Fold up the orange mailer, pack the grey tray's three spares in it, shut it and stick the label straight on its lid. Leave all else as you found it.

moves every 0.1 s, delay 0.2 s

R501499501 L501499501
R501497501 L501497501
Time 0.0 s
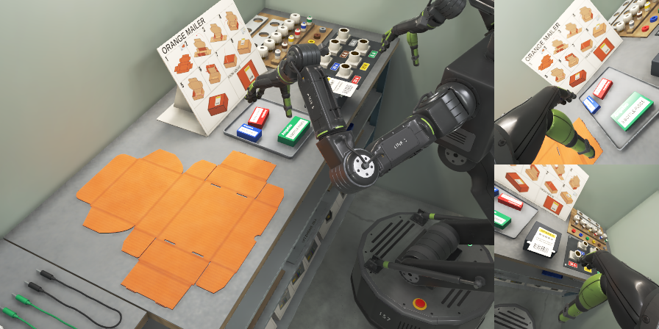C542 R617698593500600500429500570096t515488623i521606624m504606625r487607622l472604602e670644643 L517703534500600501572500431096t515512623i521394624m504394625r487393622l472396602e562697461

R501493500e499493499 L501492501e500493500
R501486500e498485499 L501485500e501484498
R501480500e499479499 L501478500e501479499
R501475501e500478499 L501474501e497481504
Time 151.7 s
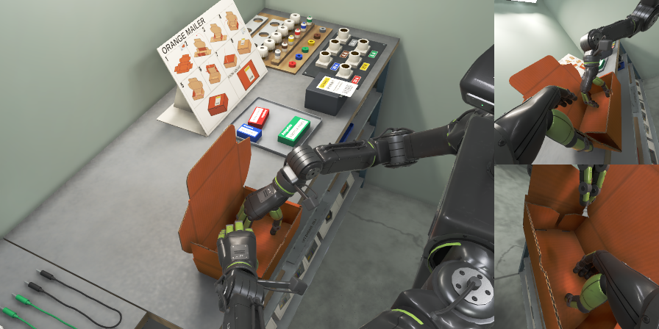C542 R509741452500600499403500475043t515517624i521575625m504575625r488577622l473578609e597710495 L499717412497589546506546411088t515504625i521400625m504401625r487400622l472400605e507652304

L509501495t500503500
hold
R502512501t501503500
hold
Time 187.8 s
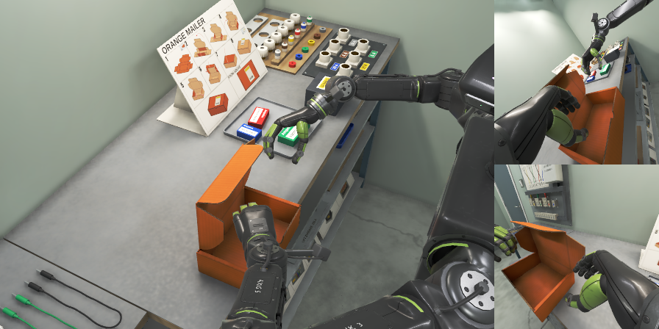C542 R523708489477572434403487520044t515517624i521577625m504577625r488577622l472579609e634681519 L507708424496591542515542410042t515482625i521424625m504424626r488423622l473421609e503638317

R499497514489514498500r500499500l500499500 L502509508489493498500
R497497514491515500500t500505500i500498500m500498500 L502509508489493498500e498480537
R495497514492516501500t500501500i500499500m500499500l500499500 L501509507489493498500m500501500l500501500e499484535
R492497512493516502500 L501510507489493498500e500488534
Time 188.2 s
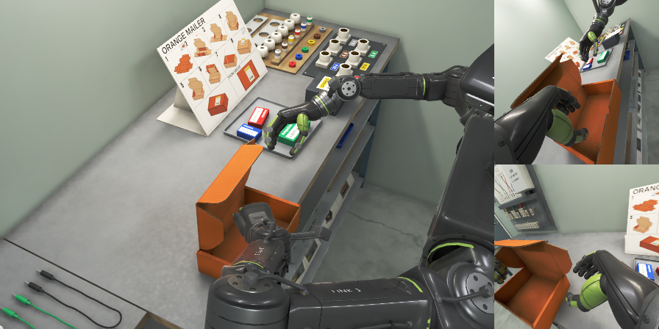C542 R522706494467562429408495539043t515518624i521576625m504576625r488577622l473579609e637679519 L507712426496596528524528407042t515482625i521425625m504424626r488424622l473422609e501629329

R489497512495517503500t500498500 L501511507489494498500e501491534
R487498512496517503500 L500512508490494498500e501496531
R485497511497517504500r500499500 L498513508491494499500t500499500i500501500r500501500e500502529
R484498511497518505500 L496519507493496499500e496512522
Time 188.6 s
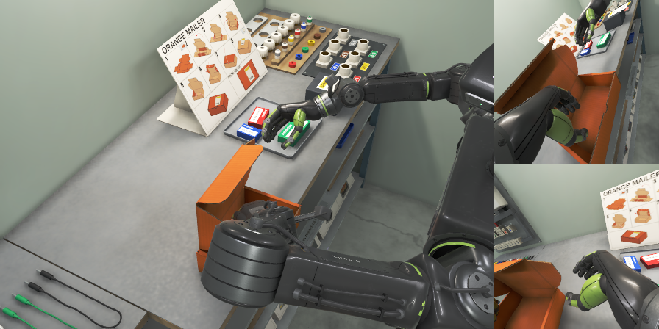C542 R518706501448554434421498561041t515519624i521575625m504575625r488576622l473578609e639678519 L508717429498599511534511407042t515482625i521425625m504425625r488424622l473423609e501624343

R484497512497519505500 L493523507496497499500e493521516
R484497512497519505500 L489528506498498499500e489534506
R484497512498519505500t500501500m500499500l500499500 L488532505e488543500
R484498513498519505500i500499500 L491534504e489549495
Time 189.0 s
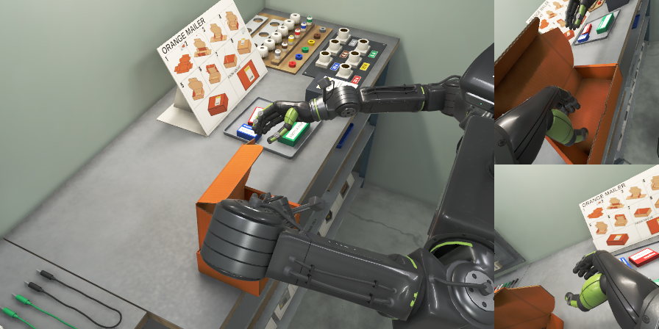C542 R511705507429547447439497579041t515519624i521575625m504575625r488575622l473578609e636688516 L506725433500600501540500408040t515481625i521426625m504425625r488425622l473423609e499628353

R485498512498518505500 L495533502e492548493
R491498507498512503500 L498521500e496530495
Le499511498
L501502498t500499499
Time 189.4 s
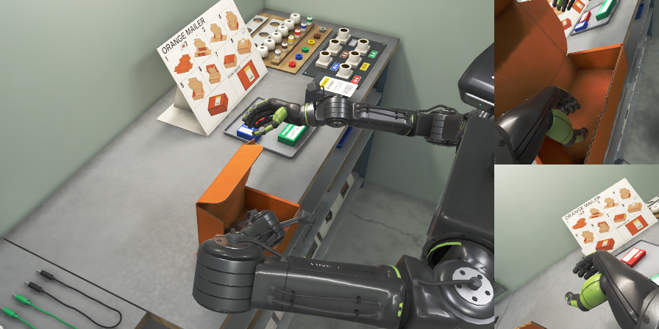C542 R503704513414540467463496593040t515519624i521574625m504574625r488575622l473577609e628705506 L502740435501600499541499409040t515481625i521426625m504425625r488425622l473423609e495647352

hold
hold
hold
R500499498 Li500498500
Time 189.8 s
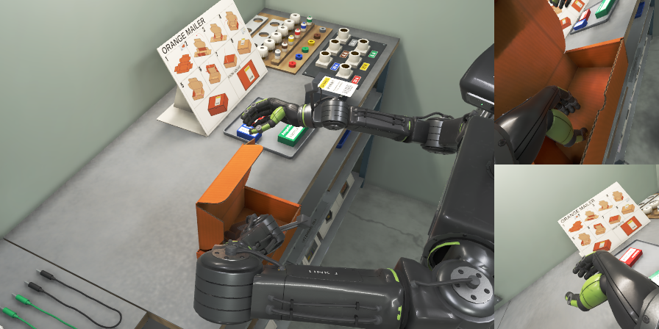C542 R502703514413538471467497594040t515519624i521574625m504574625r488575622l473577609e626707504 L501741435500600500541500409039t515481624i521427625m504426625r488425622l473423609e495650351

R499499497 Li500498501
hold
Lm500498501
Li501497501
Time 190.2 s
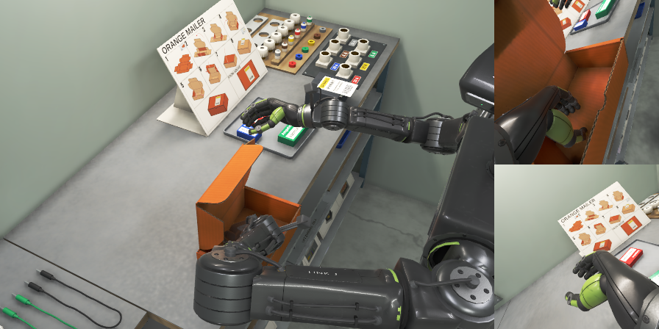C542 R502704514413538470467497594040t515519624i521574625m504574625r488575622l473577609e626707504 L501741435500600500541500409039t515481624i521427625m504426625r488425622l473423609e495650351

hold
L501503498
L501505498i500496500
L502507498
L502508498m500498500
L501509498
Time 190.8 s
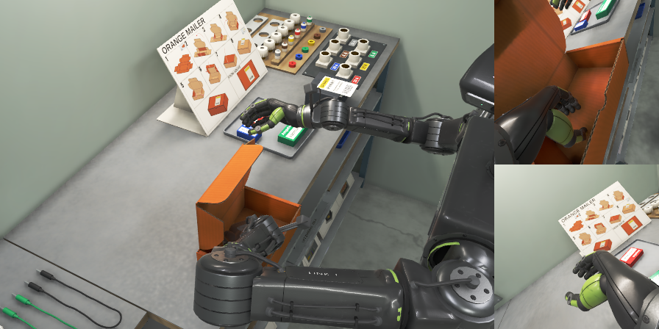C542 R502703513413538470467497594040t515519624i521574625m504574625r488575622l473577609e626707504 L501741435500600501541501409039t515481624i521427625m504426625r488425622l473423609e495650351

Lt500500501i500495501
Li500494501
hold
hold
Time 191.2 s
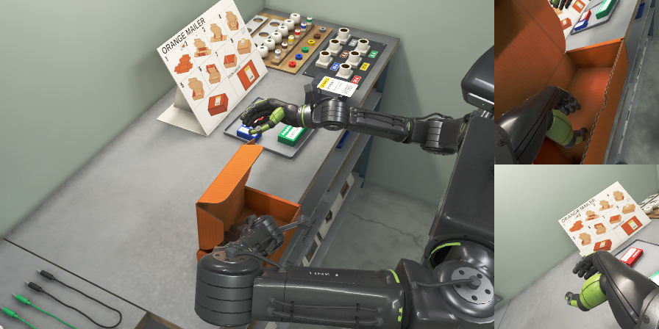C542 R502703513413538470467497594040t515519624i521574625m504574625r488575622l473577609e626707504 L501741435500600501541501409039t515481624i521428625m504426625r488425622l473423609e495650351

R492501478499499500500 L501510497i500493501
R486504458t500498500i500502500m500502500r500501500l500502500
R493503459499499500500 Li501492501
R506501471t500496500i500504500m500504500r500503500l500504500 Lm500499501
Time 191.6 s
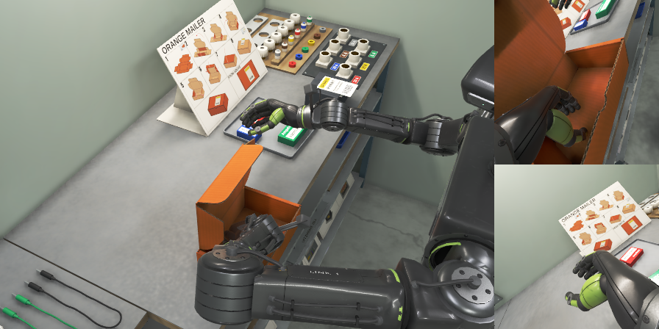C542 R500704507413538469466498594040t515519624i521574625m504574625r488575622l473577609e622711500 L501741435500600500541500409039t515481624i521428625m504425625r488425622l473423609e495650351

R514500479
R516500478t501491500i500504500m500504500r500505500l500504500 L502509498
R514500477t501489500m500503500e511507492
R510500476500499501500t502488500i500503500m500503500r500503500l500503500e508506493
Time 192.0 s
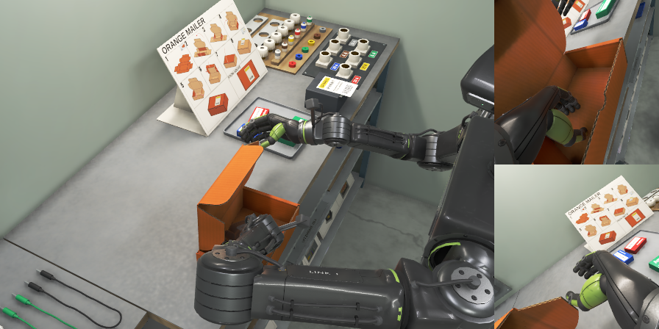C542 R503705496413538469466498594042t514521624i521578625m504578625r488578622l473581609e625715496 L501741436500600500541500409040t515481624i521425625m504426625r488425622l473423609e495650351

R503499477500493500500t502488500i500504500m500503500r500503500l500503500
R497499479500487500500t502489500i500504500m500504500r500504500l500504500 Li500498501
R492499483500483500500l500502500 Li500500501
R490500485500481500500t502491500i500502500l500501500 Lt501496500i500501500m500501500
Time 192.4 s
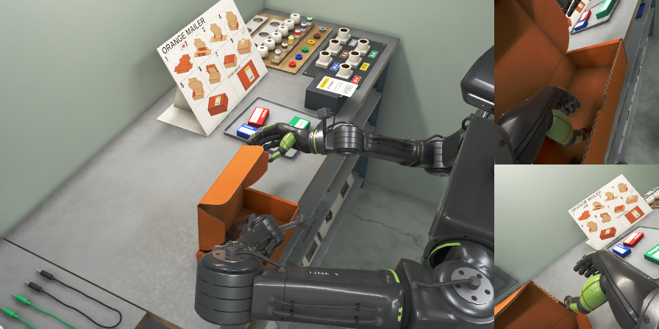C542 R507705488414538465462498592055t514512624i521581625m504581625r488582622l473585609e627716495 L501741436500600501541501409043t515481625i521421626m504425625r488425622l473423609e495650351

R489499487500481500500m500501500 L502510496t501492499i500503499m500502499
R490499488500482500500t501498500i500499500m500500499r500498500l500498500 Lt501493499
R491499489500483500500t500508500i500496500m500498500
R491499490500485500500t501518500i500492500m500496500r500495500l500496500 Lt501493499i500505500m500501500
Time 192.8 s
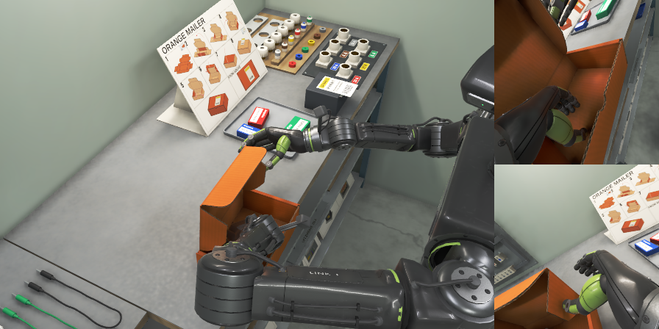C542 R504705480427538443438498579065t515505624i521585625m504584625r488585622l473587609e626707504 L501741436500600501541501409042t514481625i521421626m504426625r488425622l473423609e495650351

R491499490500486499500t501525497i500489499m500494499 Lt501491499i500506500
R491500489500487499500t501525496i500488499m500492499r500495500l500495500 Lm500501500
R490500490500488500500t501519496i500489498m500491499
R490500490500489500500t500493502i500502501m500496501r500495500l500494500
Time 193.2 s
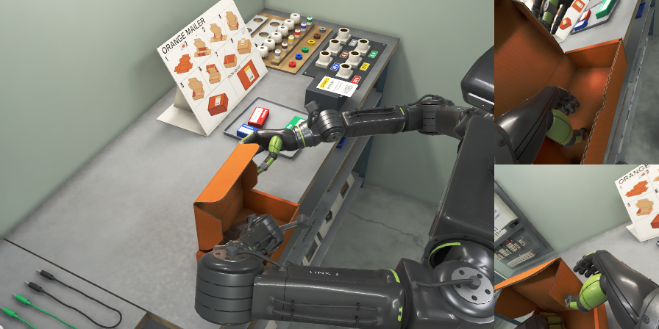C542 R500705475442538428421498562044t516519624i521577625m504581625r488581622l473583609e621695513 L501741436500600500541500409041t514480624i521420625m504427625r488425622l473423609e495650351

R492499492500492500500t500492502i500501501m500502501r500493500l500493500e483477508
R494499494500494500500t500496501i500500501m500503500
R495500496500495499500m500502500 Lt501492499i500505500
R496500495500496499500t501505499i500496499m500499500r500497500l500498500 Lt501493499
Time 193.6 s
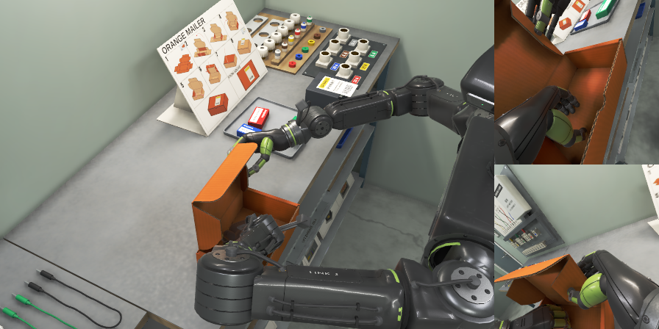C542 R497705471455538419412498548035t515524624i521574626m504575625r488573622l473575609e612682518 L501741436500600501541500409041t514481624i521420625m504428625r488425622l473423609e495650351

R496500495500498500500t501504500m500498500
R497500496l500498500
R497499497r500499500
R497499497t501502500i500499500m500499500r500499500l500498500
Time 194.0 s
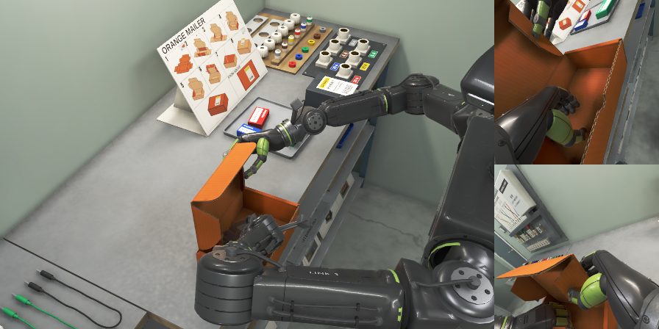C542 R495705470459538417410499543029t515528623i521569625m504575625r488570622l473572609e610684517 L501741436500600501541501409041t514481624i521421625m504428625r488425622l473423609e495650351

Rt501503500r500498500
R498500498i500498500m500498500
R498500498l499499500
R498499498t500503500i500498500m500498500r500499500l499498500e497497500
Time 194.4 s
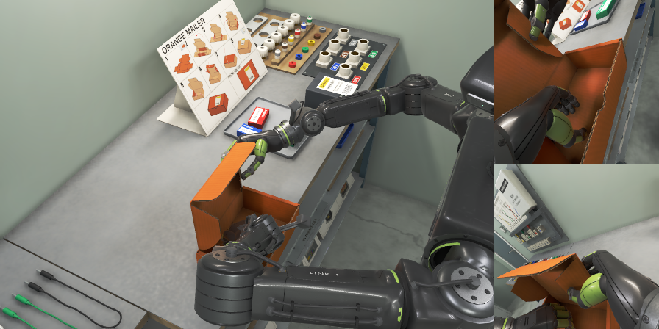C542 R495705469459538417410499544027t515530623i521569625m504574625r488568622l473570609e609684517 L501741436500600501541501409041t514481624i521421625m504428625r488425622l473423609e495650351

R498499499i500498500r500498500e498496501
Rt500503499i500498500m500498500l500498500
Rt501505499i500497500m500498500l500498500
Rt501506499i500496500m500498500r500499500
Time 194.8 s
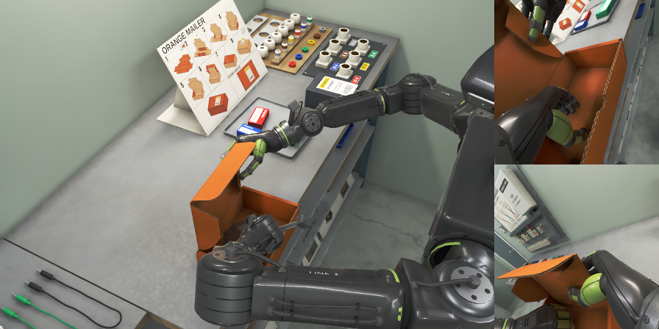C542 R494705469459538417410499544023t515531624i521567625m504572625r488566622l472569609e608683517 L501741436500600501541501409041t514481624i521421625m504428625r488425622l473423609e495650351

Rt501507498i500495499m500498500r500499500
Rt501508498i500494499m500497500r500498500l500498500
Rt501509497i500494498m500497499
Rt501509497i500494498m500497499r499498500
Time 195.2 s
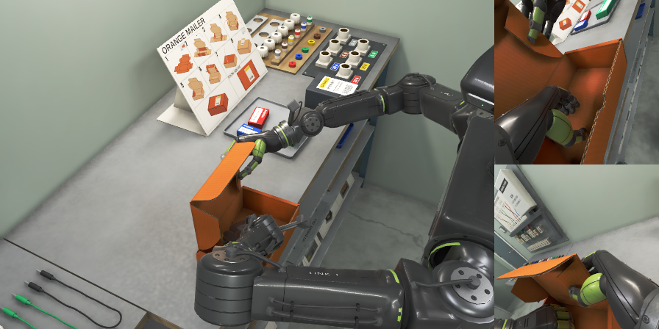C542 R494705469459538417410499544018t515534623i521565625m504569625r488565622l472567609e608683517 L501741436500600501541501409041t514481624i521421625m504428625r488425622l473423609e495650351

Rt501508497i500493498l500498500
Rt500507498m500498500
R501499501t500502500i499496499m500499500r500499500
R502499502t500502500
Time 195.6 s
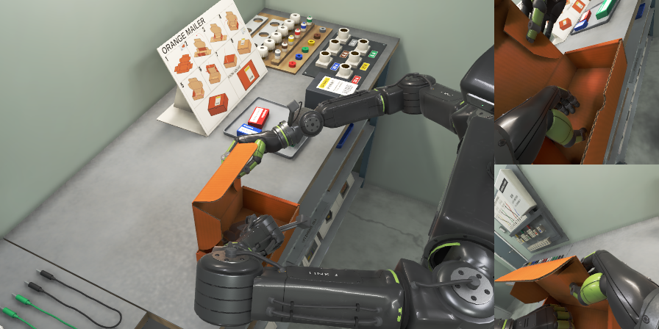C542 R494705468459538417410499544009t516539621i521561624m504566624r487563622l472565609e608683517 L501741436500600501541501409041t514481624i521421625m504428625r488425622l473423609e495650351

R503500503i500496499r500498500l500499500
R503500502i500497500
R503499502t499500500i500498500m500500501
R503499503i500499500
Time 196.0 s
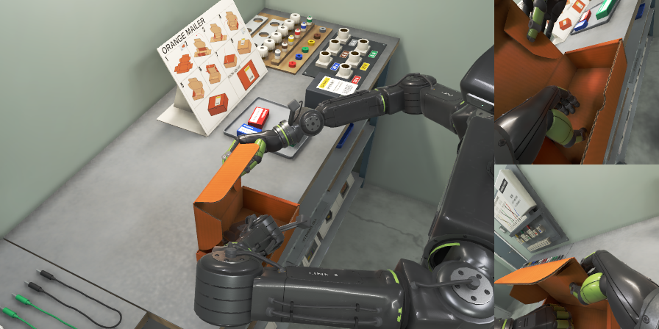C542 R494705469459538417410499544009t516539622i521561624m504565624r487562622l472564609e609683517 L501741436500600501541501409041t514481624i521420625m504428625r488425622l473423609e495650351

R504499504t500501500i500499499m500500499
R504499506t500501499i500500499m500500499r500501500l500501500
R506499509t501499499i500502499m500503499r500503500l500503500
R507499513t501501499i500500499m500501500r500500499l500501500
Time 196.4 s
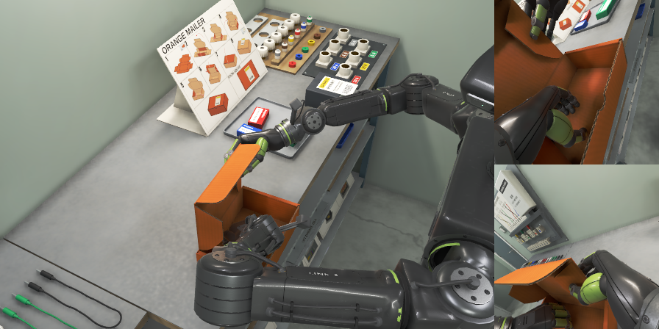C542 R496705470459538417410499544012t515537623i521562625m504565624r487562622l472563609e611683517 L501741436500600501541501409041t514481624i521420625m504428625r488425622l473423609e495650351

R507499514t501500500i500501500m500503501r500502500l500503500
R507500514t500493501i500506501m500507501r500508500l500509500
R509500518t500485501i500512501m500508501r501510500l500511500
R513499525i500508501m500503501l500507500
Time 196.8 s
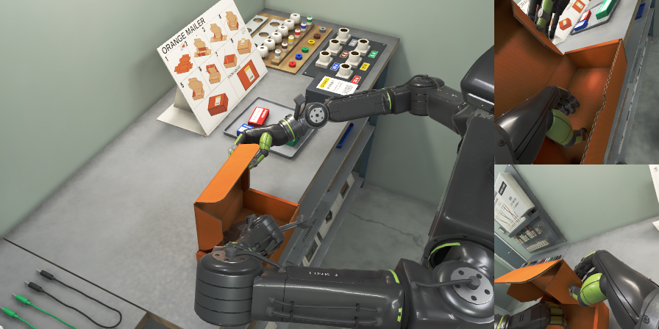C542 R499705476459538417410499544016t516535623i521564624m504568624r487564622l472566609e615685517 L501741436500600501541501409041t514481624i521421625m504428625r488425622l473423609e495650351

R518499536t500488501i500507501m500504501r500507500l500507500
R520499541i500503500
R514499527
R505499508
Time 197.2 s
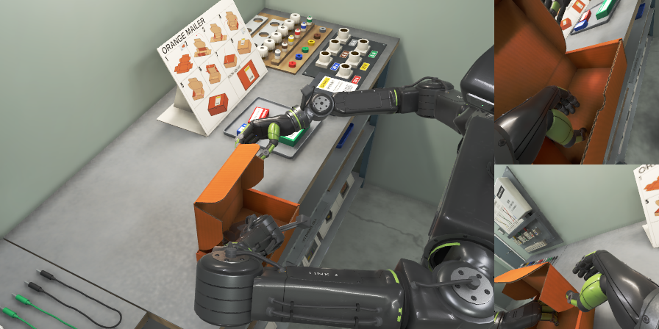C542 R504705487459538417410499544038t515521624i521574625m504573625r488574622l472576609e621687517 L501741436500600501541501409041t514481624i521420625m504428625r488425622l473423609e495650351

R500500499m500501500
hold
R501499499501499500500t500498500i500502500m500502500r500501500l500501500 L503505495t501498500i500503500m500499500
R508499500507497498500 L507486493t501499500
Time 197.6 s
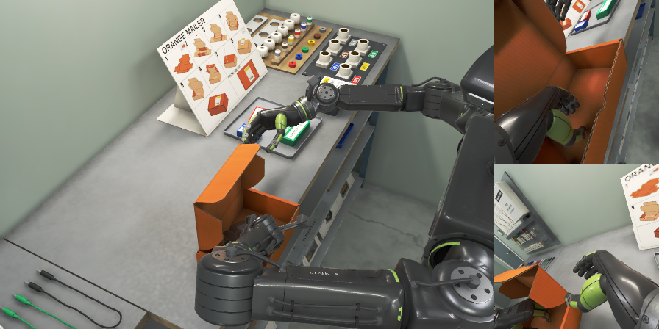C542 R508705494459538417410499543044t515517624i521577625m504576626r487577622l472579609e624687517 L501741436500600501541501409037t515477624i521422625m504428625r488425622l473423609e495651351

R517499501513495496500t500498500i500502500m500502500r500503500l500502500e509480508 L513464491t500501501i500503500
R522497500515493495500 L517449491499499500500t500506501i500503500m500498501
R524497501516492495500t500498500i500502500m500502500r500503500l500503500 L523451489t500505501m500499501l500501500e507460492
R523499502516492495500l500502500 L528463487500497500500e506473494
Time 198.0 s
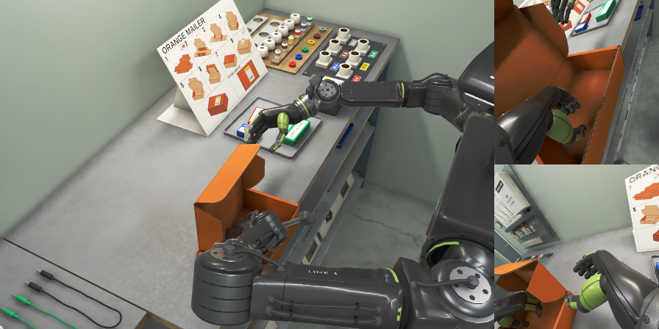C542 R511706495464547419408497539048t515515624i521578625m504578626r487578622l473580609e627683519 L503734434500600500541500409035t515476624i521424625m504427625r488425622l473423609e495645349

R521499502516493495500t500497500i500503500m500503500r500502500l500503500 L530477487500494501500t500499500i500499500r500502500l500502500e503487498
R520499501516493495500 L526488492501489502500t500494499i500502500m500502499e500499508
R521499501516492495500t500497500i500503500m500503500r500502500l500502500 L520494498502486502500t500497500i500503500m500503500r500503500l500503500e499504517
R522499501516492495500 L517497501503483502500t500495499m500502499e499507524
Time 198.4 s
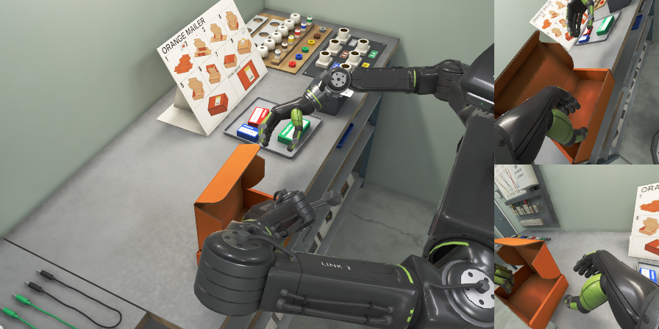C542 R521706497476567430404496528052t515513624i521580625m504581626r487581622l473584609e632675521 L515718430500600500546500411039t515480625i521426625m504426626r488426622l473424609e497634346

R522499500516493495500t500497500i500502500m500502500r500503500l500502500 L516499502503482503500t500499500i500504500m500503500r500503500l500503500e501508532
R522499500516493495500t500498500 L515499503503482503500t500496500i500502500m500501500
R520499500515493496500 L515500503502481503500t500499500i500503500m500504500r500503500l500503500
R512500499509495497500 L514501503502481503500t500496500i500503500m500501500
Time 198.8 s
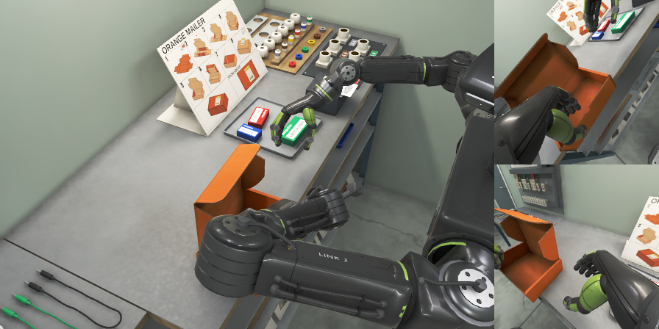C542 R531707498489583446401498517058t515511624i521583625m504583626r487584622l472586609e636669522 L522717430496600503566505425031t515475624i521429625m504429625r488429622l473427609e497636356

R504499499 L513503503503482503500t500499500m500503500r500503500l500503500
L511509503503484503500t500496500m500501500e509514535
L509515502502487502500t500501500m500502500
L502524502501492501500t500497500i500503500
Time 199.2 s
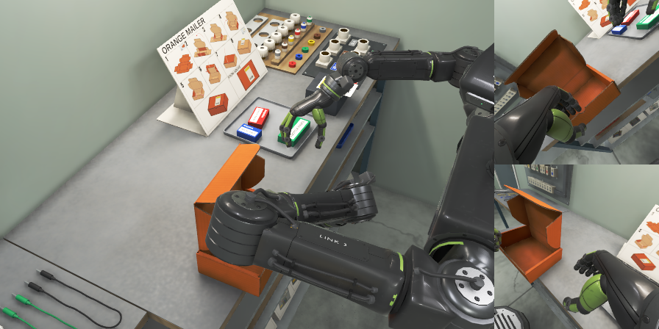C542 R537707499496591458401500510059t515509624i521584625m504584626r487585622l473587609e638667522 L529718432490599505585511449024t515472624i521433625m504432625r488432622l473430609e501643375

L494530503t499502500i500501500
L483521507e496520493
L475508511i500499500e492512484
L471503513500501500500t500501500e492509482
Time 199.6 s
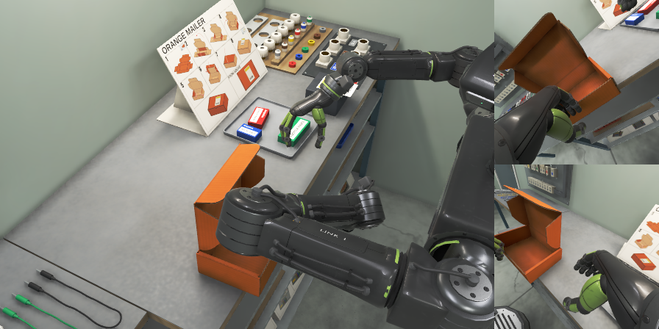C542 R537707499496591458401500510059t515509624i521584625m504584626r487585622l473587609e638667522 L528729434488599505590513458022t515471624i521435625m504433625r488434622l473431609e501652379

L471501511500502499500t500501500i500497500m500499500r499497501l499499500e492509481
L486493495499502498500i500497500r499496501e491503478
L499483478499503497500t500503500i500494500m500497500r499493501l500497500e493491475
L496477465499505496500i500497500m500497500r500496500e490479458
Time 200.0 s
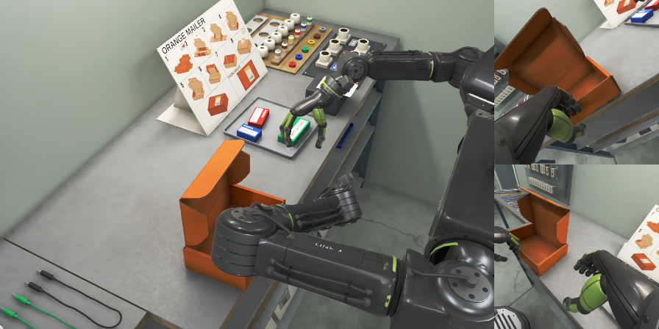C542 R537707499496591458401500510059t515509624i521584625m504584626r487585622l473587609e638667522 L518729439487599505589514457024t515473624i521434625m504433625r488435621l473431609e499655373

L485477459498506495500t500505500i500496500m500495500r500496500l500495500
L478478457497506495500m500497500
L476479457497507495500t500505500i500496500m500496500r500496500l500495500e503479430
L476479458497507496500l500497500e509481429
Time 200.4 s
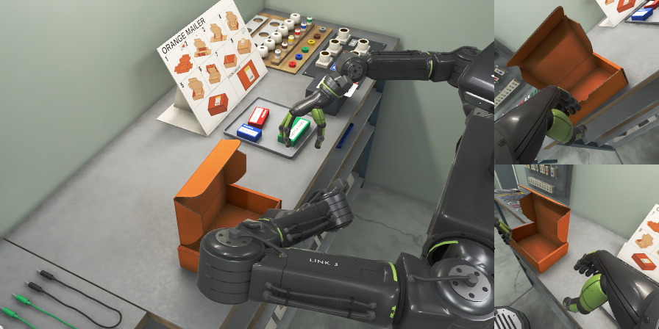C542 R536707499496590458401500510059t515509624i521584625m504584626r487585622l473587609e638667522 L514721426493600503587508451031t515476624i521430625m504430625r487429622l473427609e495648355

L477479459498508496500t500504500i500496500m500496500r500496500l500496500e517485429
L477478459499509497500l500498500
L477477459499510499500t501504500i500496500m500496500r500497500l500497500
L477475460499510500500
